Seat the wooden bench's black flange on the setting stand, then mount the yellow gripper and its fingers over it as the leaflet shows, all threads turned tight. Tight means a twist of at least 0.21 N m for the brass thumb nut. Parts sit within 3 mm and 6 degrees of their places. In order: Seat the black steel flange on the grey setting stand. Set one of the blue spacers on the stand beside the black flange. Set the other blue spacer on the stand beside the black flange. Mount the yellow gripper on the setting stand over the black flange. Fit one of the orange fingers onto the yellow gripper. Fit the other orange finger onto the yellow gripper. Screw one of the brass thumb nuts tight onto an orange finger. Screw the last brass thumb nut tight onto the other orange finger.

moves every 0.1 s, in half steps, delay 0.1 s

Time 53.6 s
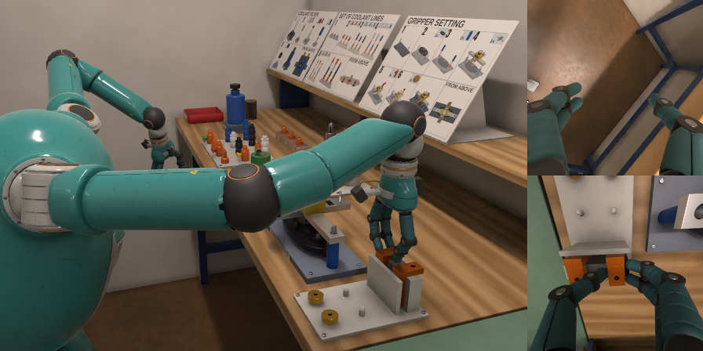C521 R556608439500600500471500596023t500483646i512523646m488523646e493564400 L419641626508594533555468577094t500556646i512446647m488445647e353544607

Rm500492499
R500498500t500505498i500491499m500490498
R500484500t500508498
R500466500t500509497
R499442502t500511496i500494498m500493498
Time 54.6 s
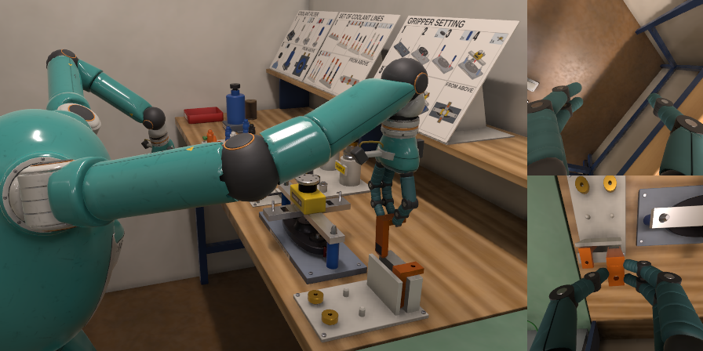C521 R555590441500600500471500596019t500483645i512519647m488519647e493553405 L419641626508594533555468577094t500556646i512446647m488445647e353544607

R469478599t500514495i500489497m500488496e503470554
R467494610e503482560
R467494612
R466504611
R467502610
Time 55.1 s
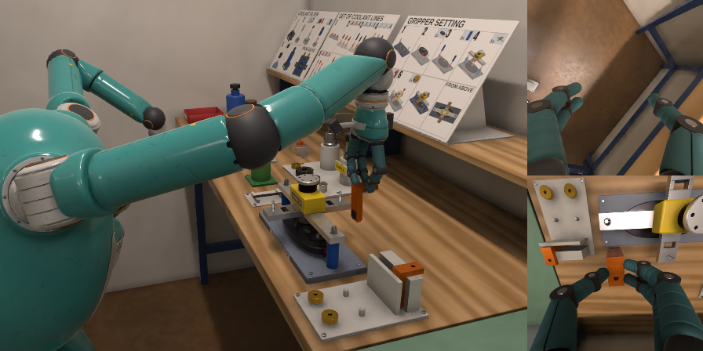C521 R547586467499600499470501596019t500483645i512519647m488519647e494547419 L419641626507594533555469578094t500556646i512446647m488445647e353544607

R468504605
R473506584
R481506560
R492504531
hold
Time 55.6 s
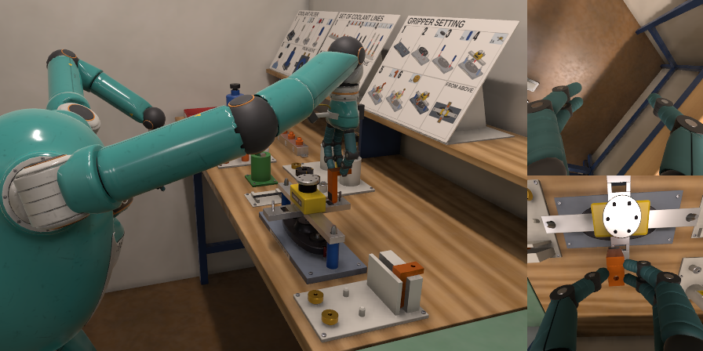C521 R539587492499600499471501596019t500483645i512519647m488519647e493547437 L419641626508594533555468577094t500556646i512446647m488445647e353544607

R500502500
hold
hold
hold
R501500498504500505500
R501502498506500509500
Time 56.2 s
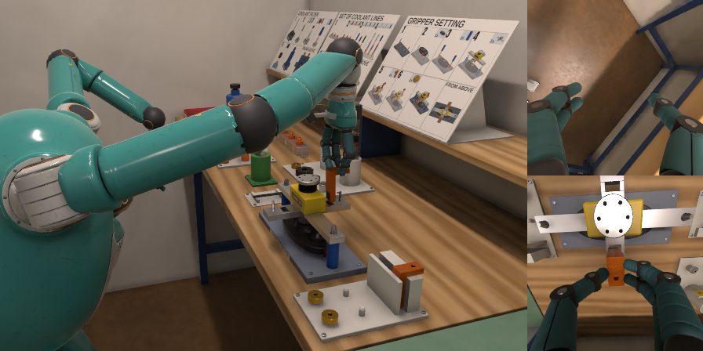C521 R539587493499600499471501596019t500483645i512519647m488519647e493548438 L419641626508594533555468577094t500556646i512446647m488445647e353544607

R501508498
R500512500
R500518500
R500522500
R500528500
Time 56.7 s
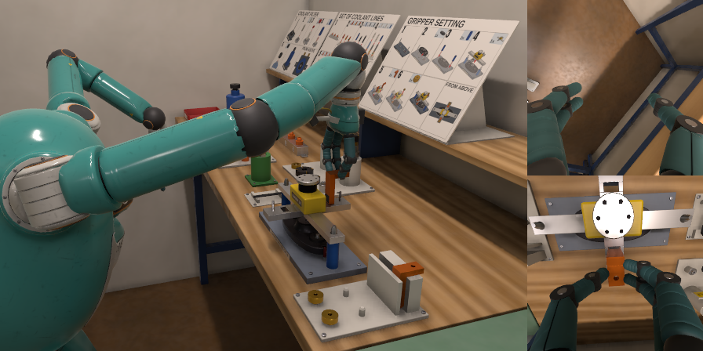C521 R539590493495600502471497596019t500483645i512519647m488519647e493549437 L419641626508594533555468577094t500556646i512446647m488445647e353544607

R500530500
R500530500
R500528500
R500528500t500513495i500488496m500487496
R501530498
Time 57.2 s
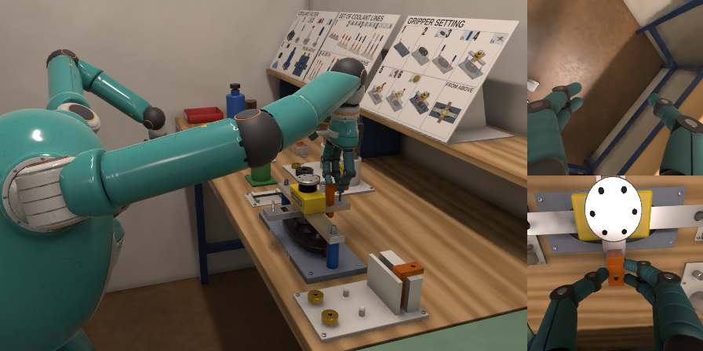C521 R539598493495600502471497596019t500483645i512519647m488519647e495554435 L419641626508594533555468577094t500556646i512446647m488445647e353544607

R500526500
R500520500
R500512500
R500506500
hold
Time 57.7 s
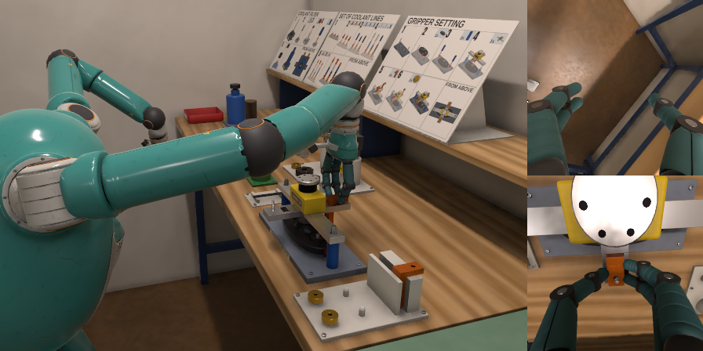C521 R539604493495600502471497596019t500483645i512519647m488519647e496557434 L419641626508594533555468577094t500556646i512446647m488445647e353544607

hold
R500500500
hold
Rt500510497i500491497m500491497
R500500500t500503499i500497499m500497499
R500496500t500499500i500501500m500501500
R500482500t500498500i500502500m500502500
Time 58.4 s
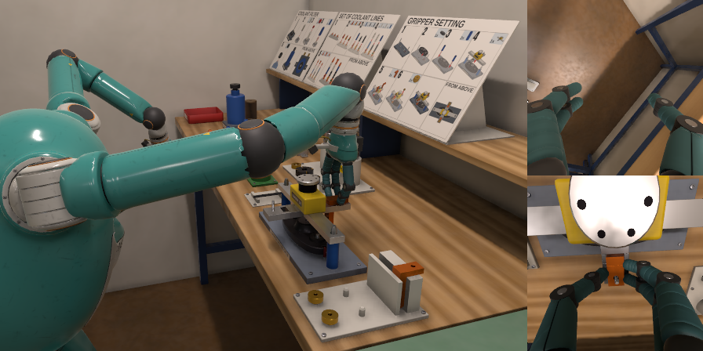C521 R539605493495600502471497596019t500482646i512519647m488519647e496557433 L419641626508594533555468577094t500556646i512446647m488445647e353544607

R500466497t500497500i500503500m500503500
R504466481t500496500i500504500m500504500
R512478459t500490500i500509500m500508500
R523488428i500507500
R531496401498502499500
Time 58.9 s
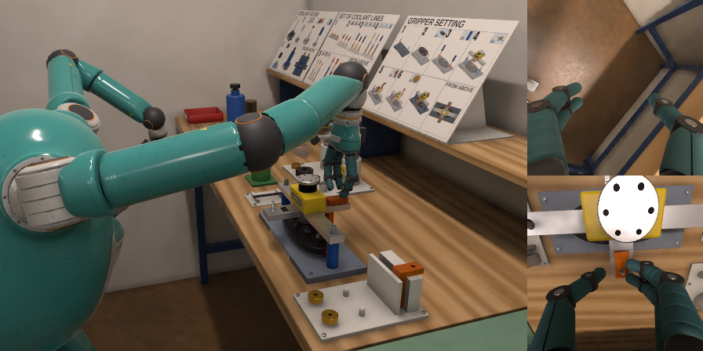C521 R540598489495600502471497596030t500477646i512524647m488524647e495554431 L419641626508594533555468577094t500556646i512446647m488445647e353544607

R534500386
R535502382498500499500
R537504378500500497500
R537506378498500496500
R537506378
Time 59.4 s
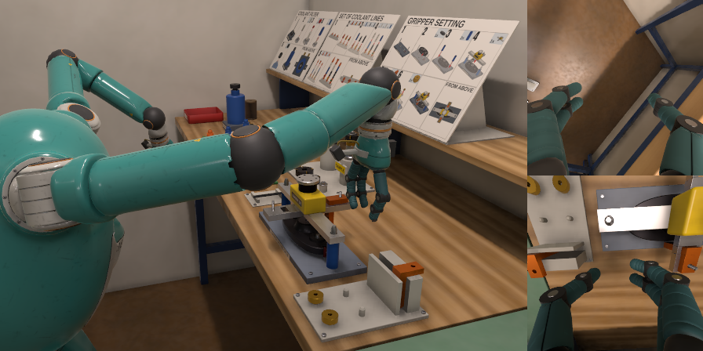C521 R550598459497600501471498596041t500470646i512529647m488528647e494554411 L419641626508594533555468577094t500556646i512446647m488445647e353544607

R535508384498500499500
R530506398
R524506416498500499500
R517504443
R510502470
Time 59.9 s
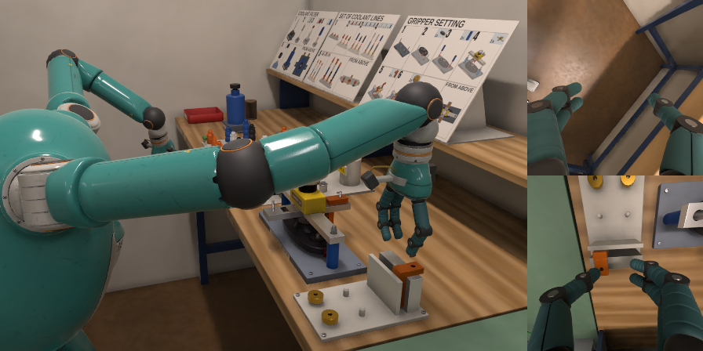C521 R558600429498600500471499596041t500470646i512529647m488528647e492555399 L419641626508594533555468577094t500556646i512446647m488445647e353544607

R505500489
hold
hold
hold
R501518498500500497500t500505500i500494500m500494500
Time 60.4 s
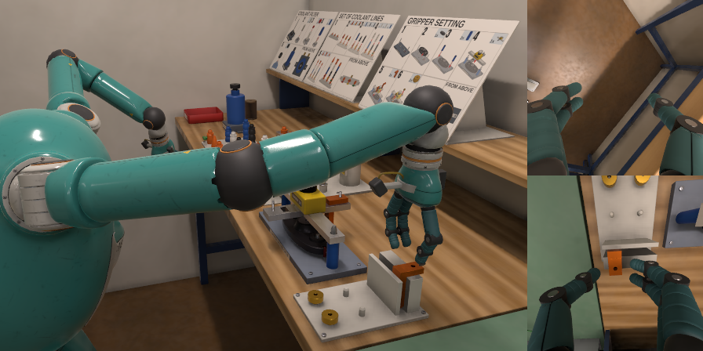C521 R560600425498600500471500596041t500470646i512529647m488528647e492555399 L419641626508594533555468577094t500556646i512446647m488445647e353544607

R502536497498500496500
R502540497t500505500i500494500
R502534501t500505500i500494500m500494500
R500520500t500505500i500494500m500495500
Rt500505500i500494500m500494500
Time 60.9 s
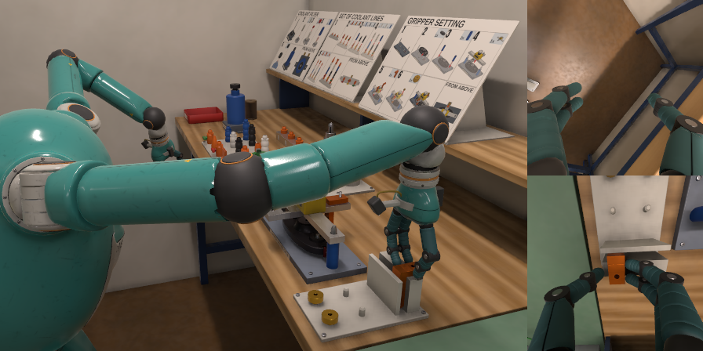C521 R560608425500600499471501596027t500477646i512521647m488521647e491559396 L419641626508594533555468577094t500556646i512446647m488445647e353544607

Rt500505500i500494500m500494500
Rt500502500i500494500m500494500
Rt500504499i500496499m500497499
Rt500510496i500493497m500494497
Rt500516493i500489495m500490495
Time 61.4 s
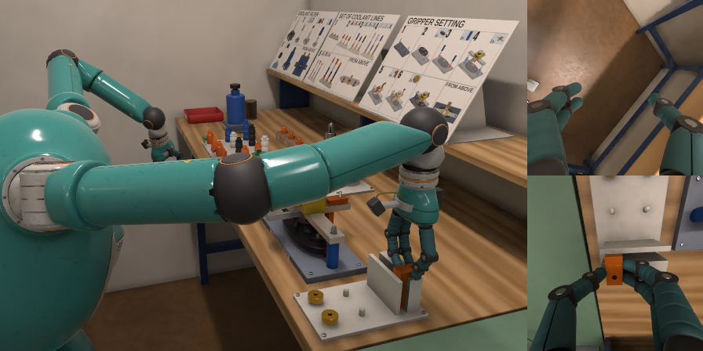C521 R560608425500600499471501596021t500479646i512517647m488517647e491559396 L419641626508594533555468577094t500556646i512446647m488445647e353544607

Ri500488495m500489495
R500498500t500516494m500488496
R500486500
R500468500t500515494i500488496
R499442502
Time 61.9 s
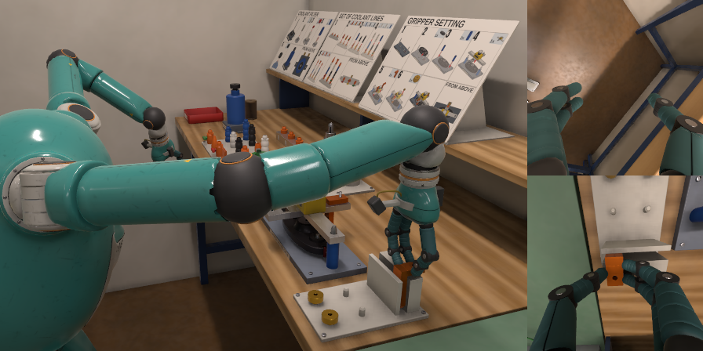C521 R560606425500600499471501596019t500481645i512517647m488517646e491559396 L419641626508594533555468577094t500556646i512446647m488445647e353544607

R498426503500498500500
R494426508500486500500
R485438517500470500500
R465446534500444500500
R448452551500422500500
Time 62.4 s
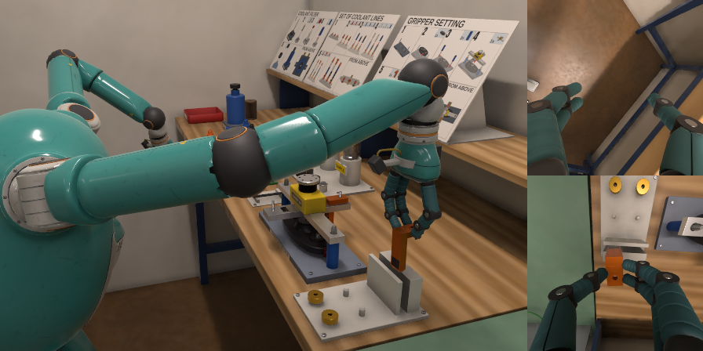C521 R558589428501600499456501590019t500481645i512517647m488517647e491551400 L419641626508594533555468577094t500556646i512446647m488445647e353544607

R439460562500410500500e488470486
R437468565499404502500e486470492 Le503498500
R438474564499402502500e488474496
R441482561500402503500e492478501
R442478559502402501500e494476505
